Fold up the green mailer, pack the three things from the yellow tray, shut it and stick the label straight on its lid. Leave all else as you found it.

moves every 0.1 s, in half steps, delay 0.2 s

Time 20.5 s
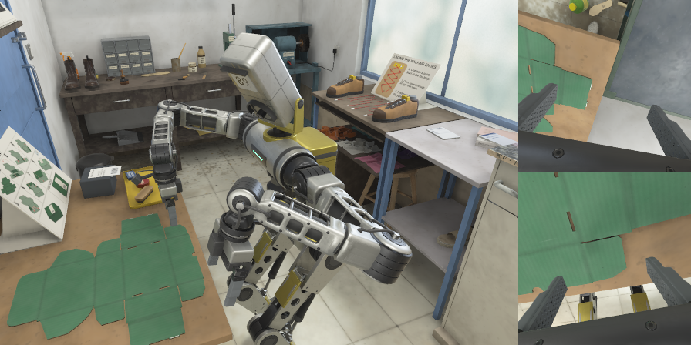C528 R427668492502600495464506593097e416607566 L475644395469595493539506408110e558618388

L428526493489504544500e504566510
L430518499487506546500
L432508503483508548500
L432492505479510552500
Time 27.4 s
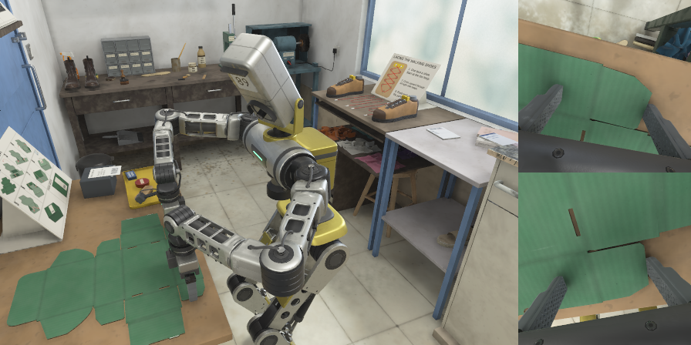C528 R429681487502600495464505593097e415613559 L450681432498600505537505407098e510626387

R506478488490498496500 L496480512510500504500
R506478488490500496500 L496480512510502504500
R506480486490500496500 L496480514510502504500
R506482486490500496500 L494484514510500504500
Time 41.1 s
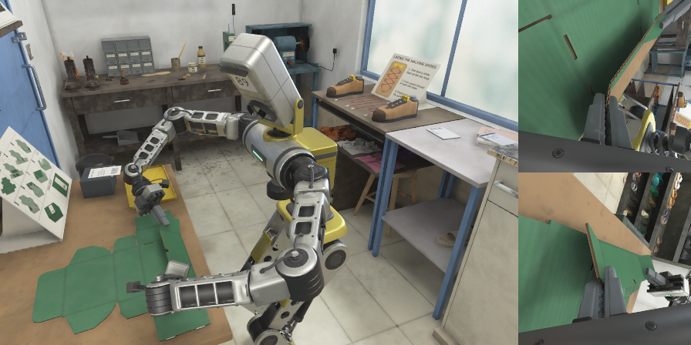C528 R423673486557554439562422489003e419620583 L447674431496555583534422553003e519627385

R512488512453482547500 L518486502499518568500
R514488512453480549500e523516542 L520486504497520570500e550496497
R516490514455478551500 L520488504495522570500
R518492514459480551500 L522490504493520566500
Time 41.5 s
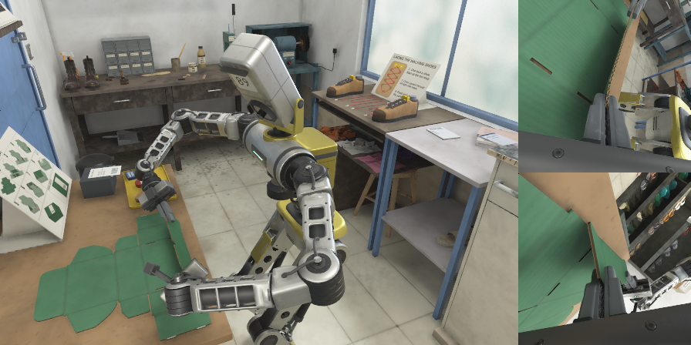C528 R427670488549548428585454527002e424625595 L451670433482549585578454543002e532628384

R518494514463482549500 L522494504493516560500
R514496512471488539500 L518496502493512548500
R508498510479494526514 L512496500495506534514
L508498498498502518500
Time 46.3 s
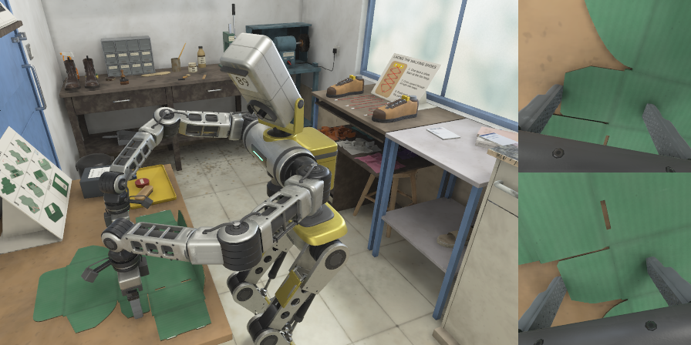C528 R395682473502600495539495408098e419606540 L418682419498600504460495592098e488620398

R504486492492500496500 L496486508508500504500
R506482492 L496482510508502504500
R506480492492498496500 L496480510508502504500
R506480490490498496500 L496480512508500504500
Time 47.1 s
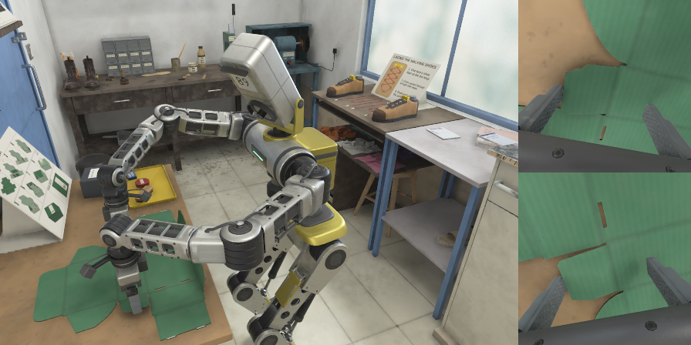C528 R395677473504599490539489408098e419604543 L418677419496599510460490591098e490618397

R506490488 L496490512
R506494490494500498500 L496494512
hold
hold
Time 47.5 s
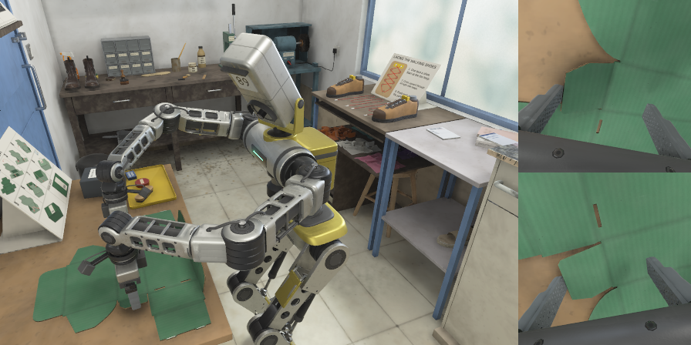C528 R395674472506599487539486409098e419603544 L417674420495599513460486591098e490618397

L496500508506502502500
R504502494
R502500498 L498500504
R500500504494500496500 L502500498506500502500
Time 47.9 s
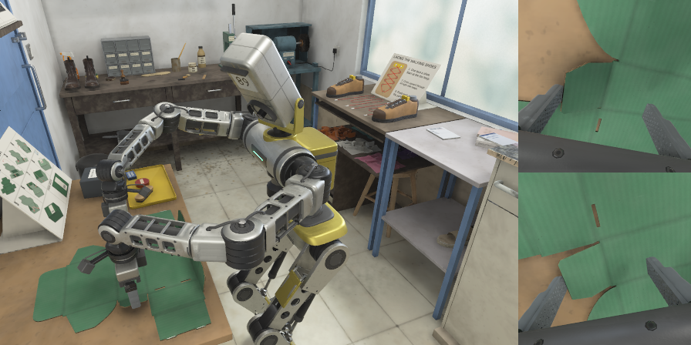C528 R395673472505599487538486409098e419603544 L417673420495599513461486591098e490618397

R498500508492500496500 L504498492506500504500
R492500514494500496500 L506498486506500504500
R488500516492498490500 L504500482512500500500
R484502514488496482500 L500504478520502496500
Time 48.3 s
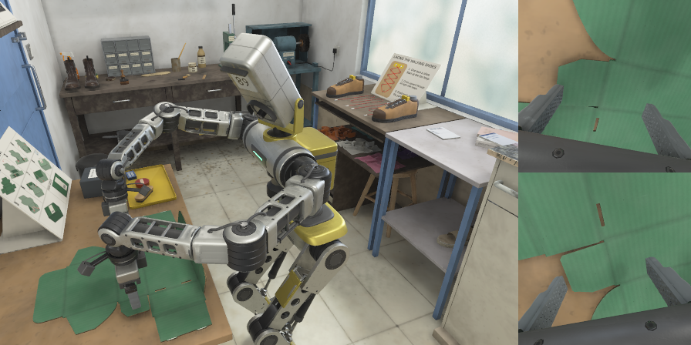C528 R395673472507598484538482409096e418603546 L417673420493599516461483590096e492618396

R482510510486496478500 L494510480528504495500
R482514504483496474500 L492514486532506495500
R486510500479494474500 L490510490532506495500
R490504496480494476500 L490504494530506497500
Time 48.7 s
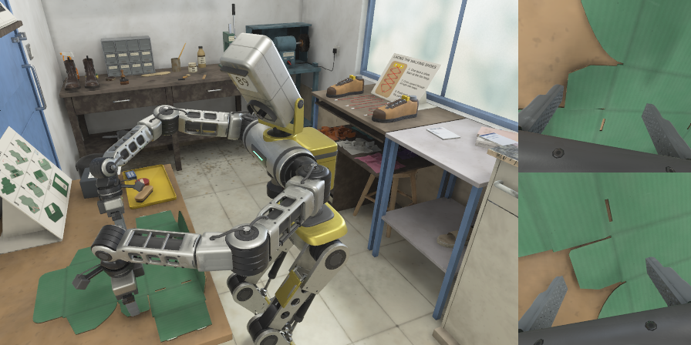C528 R392674475518595476538471412096e417608550 L417674416495596529462471588096e492621396

R498500492484496484500 L490500504522504502500
R504498484488498492494 L492498512514500504494
R508496482488500496500 L494496516512500506500
R508496484486502494472 L494496516514500508478
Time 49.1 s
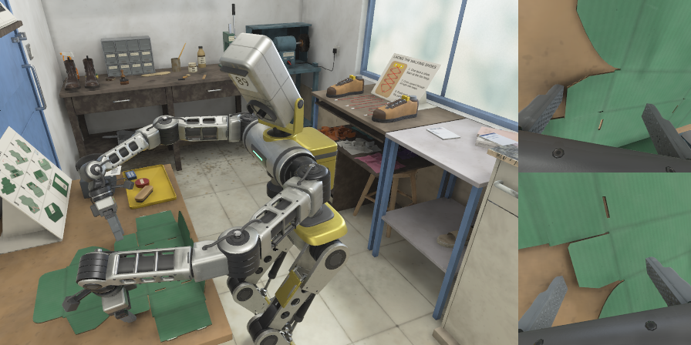C528 R390675474535587464535452419096e416617549 L415675415498587550465453581094e488625399

R506498488482500492500 L494498514518500508500
R504502492478500490473 L496500508520500508473
R502504496480500490500 L498504502520500510500
R502510500482500492478 L500510500518498510478
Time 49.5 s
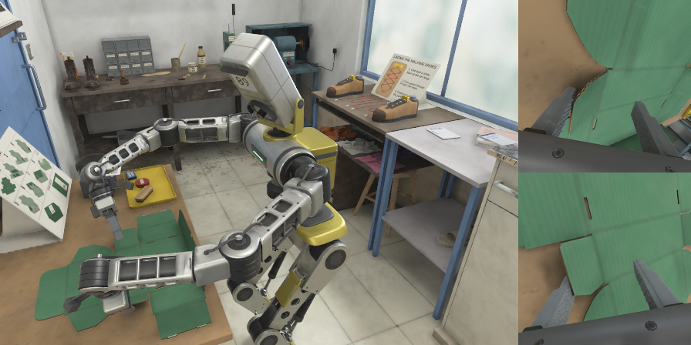C528 R391674472538582456533444424069e416619551 L414674418494581558467444576069e488627399

R500514500484500494500 L500516500516498508500
R500518500486500494492 L500518500514500504492
R498516502 L500516500
R498512502 L500512500502500502500
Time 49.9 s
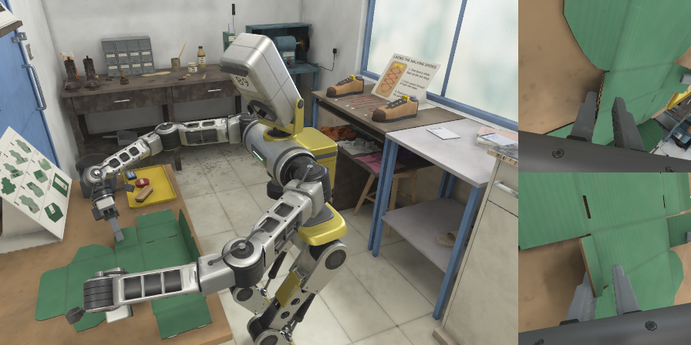C528 R392676471542572445529432433020e416625554 L414676418489572568471432567020e490632398

R500506500 L500506500
L500502500500500500500
hold
R500500500500500500488 L500500500500500500488
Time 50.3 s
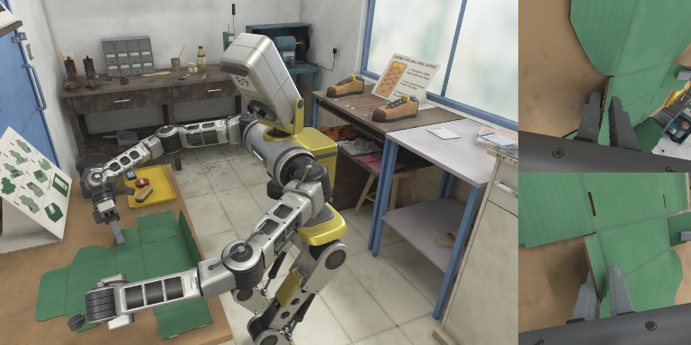C528 R391679471543570443528429435012e416627555 L414679418488570571472429565012e489633399

hold
hold
hold
hold
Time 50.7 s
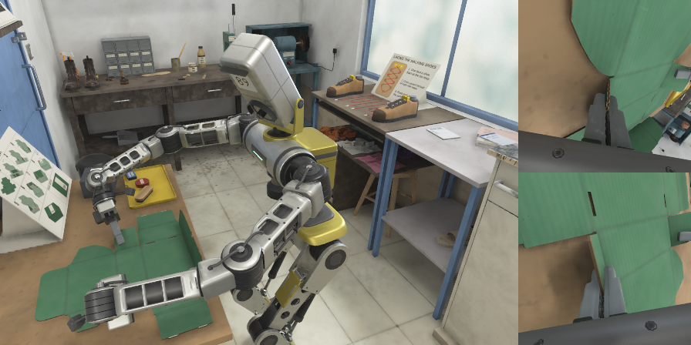C528 R391679471543570443528429435002e416627555 L414679418488570571472429565002e489633399

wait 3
R502496500494500508500 L502496500498500508500
R504492502486498516500 L502492502496500520500
R506486504479498528500 L506486502495500536500e565498459
R508482504471498541500 L508480504491502548500e581504456
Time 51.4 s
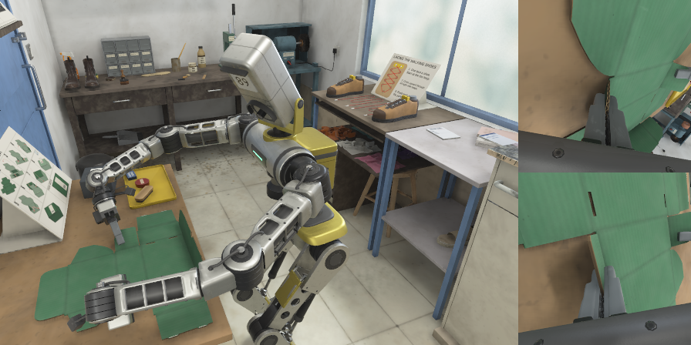C528 R391679471542570442529429436002e416627556 L414679418487570570474429565002e491634398

R510478506465496547500 L510476504489502558500e591510460
R512478506463494549500 L512476506491506562500e587516470
R514482508459490547500 L514480506495510562500e578520480
R514486508457484545500 L516484506497514562500
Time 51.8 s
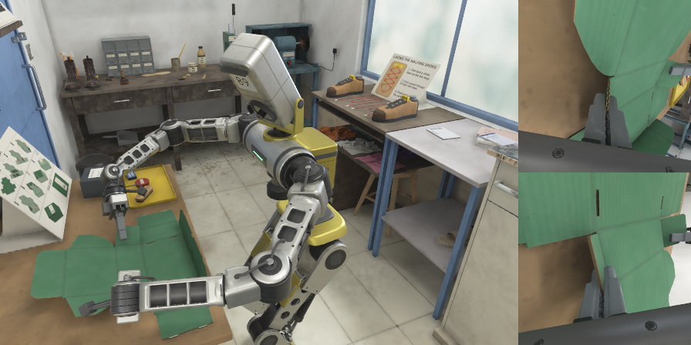C528 R393675472525565429549428451002e416627572 L416675418466566567498428570002e506635390

R514488508457480543500 L516486506499520562500
R516490508457476543500 L516488506499524560500
R516492508459472543500 L516490506497526558500
R518494508463470543500 L518492508493530558500
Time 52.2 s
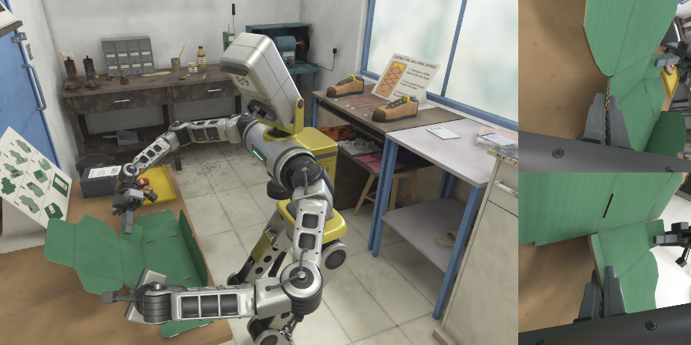C528 R396671474515547413576438479002e421635585 L419671419446547570537438569002e520640387

R518496508467468545500 L518496508491534556500
R518500508471464547500 L518498508487536552500
R518502508475464545500e502524480 L516500508483534548500
R516502506481466542500 L516500508481532542500
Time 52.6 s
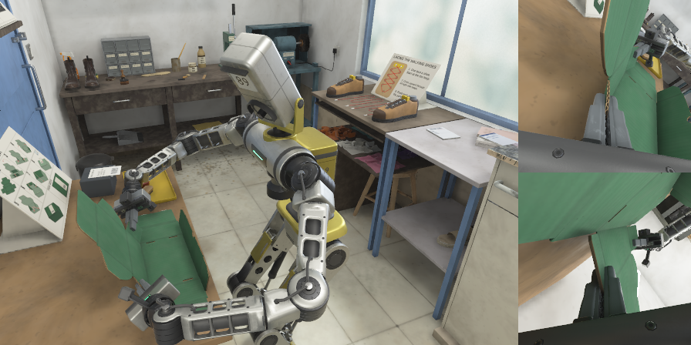C528 R399669476522527406592463511002e426648588 L423669420447526581572463559002e523647390

R514502504489474534500 L512502506483526532500
R510502502494482524500 L508502504484518520514
R504504500500490514500 L504502502488510510500
hold
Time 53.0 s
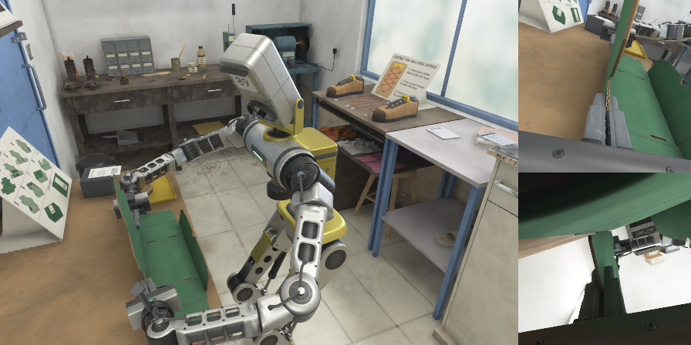C528 R402669478536519409593494536002e427652584 L426668422458518589590494544002e519651392

hold
L498502502
L490508518
L485512534
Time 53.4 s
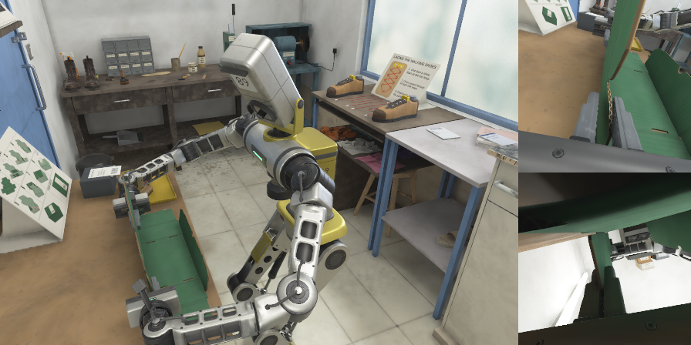C528 R403669478539520410592499540002e427652583 L427669422461520590592500540016e518651392

L483510538
L485504532500500500484
L492500518
L498500506
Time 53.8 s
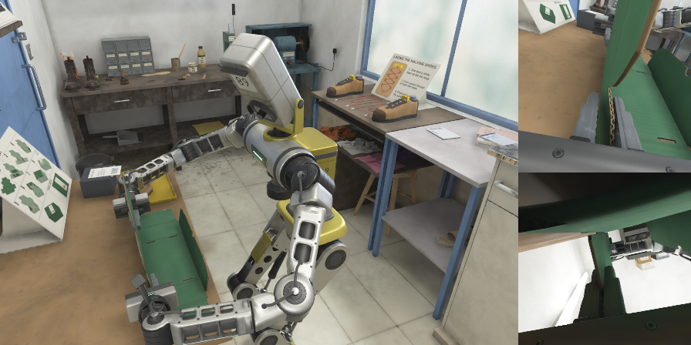C528 R403669478539519410592499540002e427652583 L424670428461521590592500540016e516653393

R502502500502500502500 L500500502
L500500502500500500500
hold
R500500498
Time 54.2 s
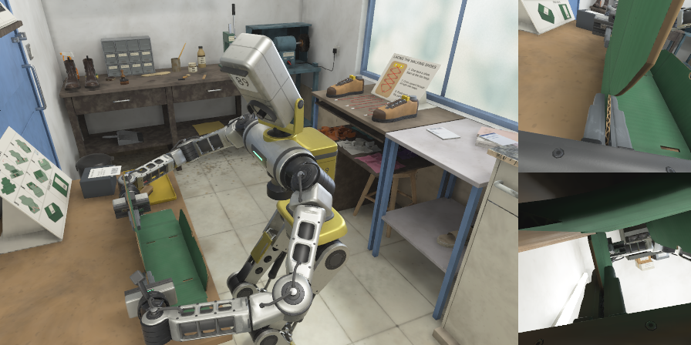C528 R403669478539520410592500540002e427652583 L423670430461521590592500540002e515653394

hold
hold
R500502498502500502515
R500502498502500502514
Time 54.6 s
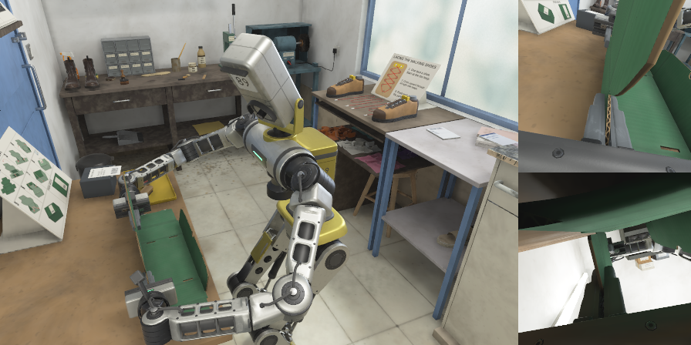C528 R403669478539520410592500540002e427652583 L423670430461521590592500540002e516653394

hold
hold
R498498504500500500503
R494496514
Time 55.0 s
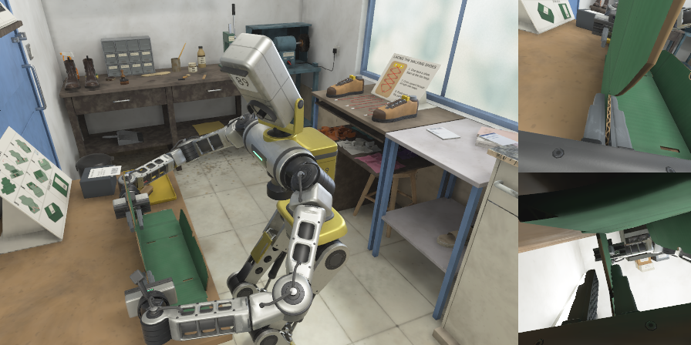C528 R403669478539520410592500540017e427652583 L423670430461521590592500540002e515653394

R487494528500500500511
R479490550
R467486563502502500507
R453496545502514502500
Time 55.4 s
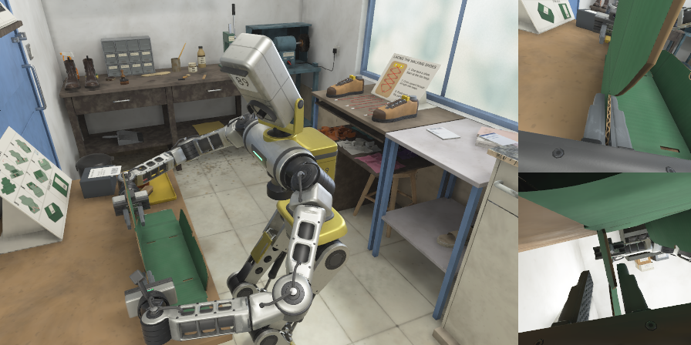C528 R401668482539520410592500540031e427651584 L423670430461521590592499540002e515653394

R440506517504526502500
R444516499504528500500
R454512491504524500500
R476508492502514502500
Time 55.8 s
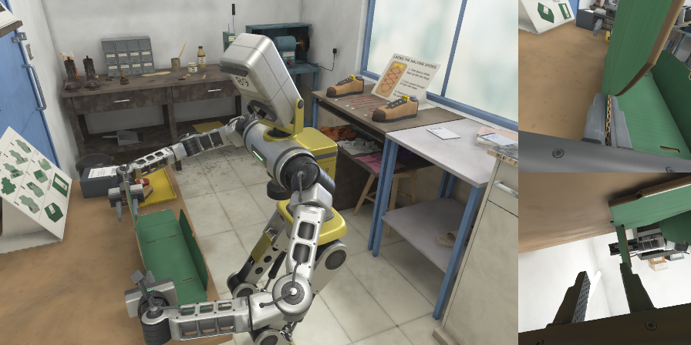C528 R390668490527523407596500528038e428649590 L423670430461521590592499540002e515653394

R492502496500506502503
hold
R500500500
hold
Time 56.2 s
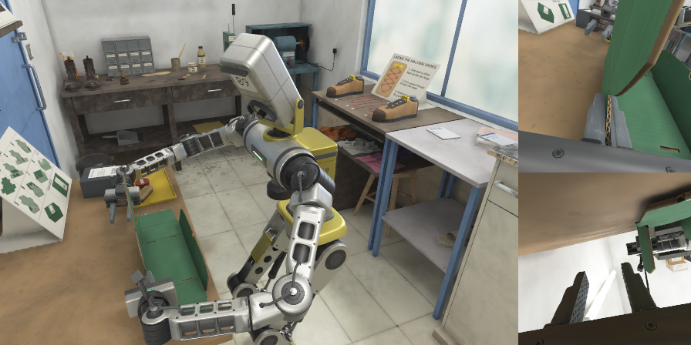C528 R386669488519524405598500519041e428650589 L423670430461521590592500540002e515653394

hold
R510504482498498498500
R519508466496494498500
R533512463496486498500
R541510471496480500503
R552506481498476500500
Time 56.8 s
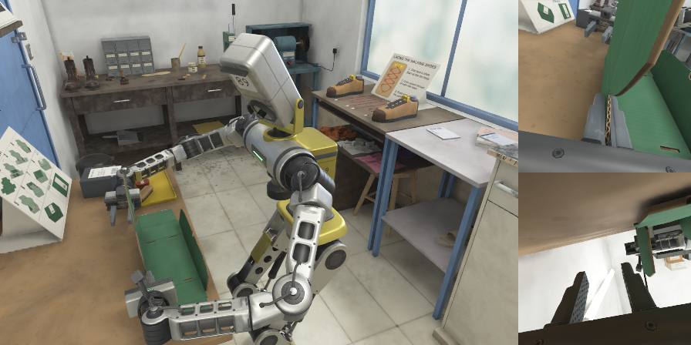C528 R388670485521522405598500521041e428651587 L423670430461521590592500540002e515653394

R560504487500476500500
R558500479500484500500
R551500465
R541500453
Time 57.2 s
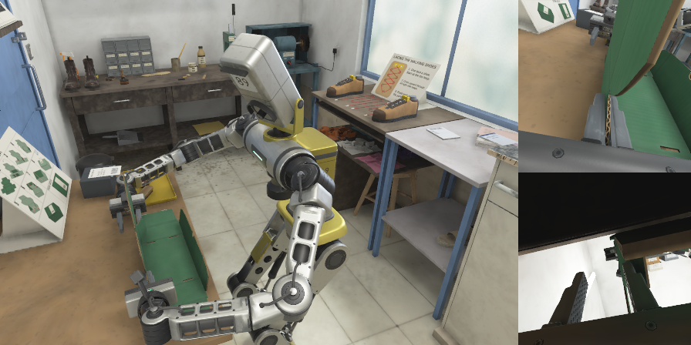C528 R398672480536521409593500537044e427653583 L423670430461521590592499540002e515653394

R531500449500500500495e492500476
R523500454 L498500502
R515500462
R508500478
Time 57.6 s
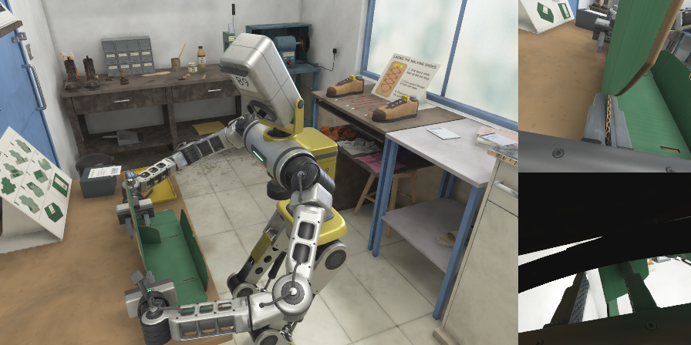C528 R407672472538521410592500539038e427654580 L423670430461521590592499540002e515653394

hold
hold
R498500500500500500485
hold
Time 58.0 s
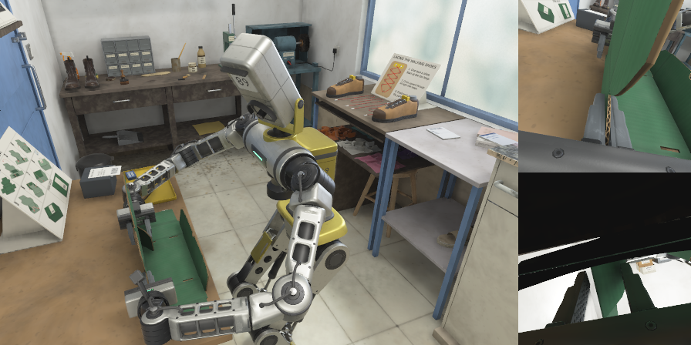C528 R409672466538521410592500539039e426654577 L423670430461521590592500540002e515653394

hold
hold
R498500500500500500489
hold
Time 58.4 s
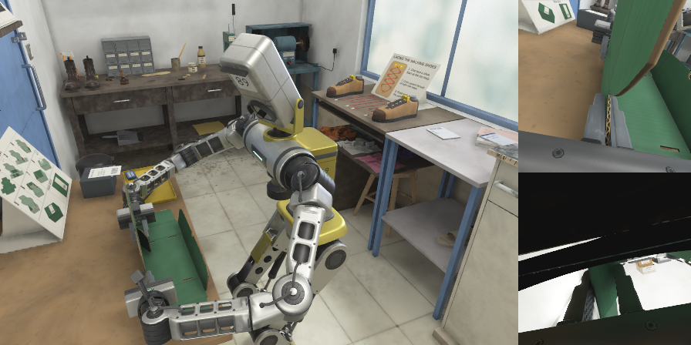C528 R409672466539521410592500539024e426654577 L423670430461521590592500540002e516653394

R498500498
hold
hold
hold
